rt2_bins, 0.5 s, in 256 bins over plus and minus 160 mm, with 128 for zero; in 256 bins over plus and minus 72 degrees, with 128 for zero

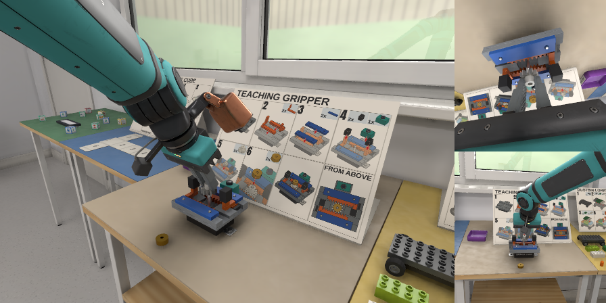R 552 -37 101, 43 -24 -87, 48 88 0, 16. Camera 78 -177 351, 92 19 -35, 20 -98 -1

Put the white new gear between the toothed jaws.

0 128 128 119 128 128 128 255
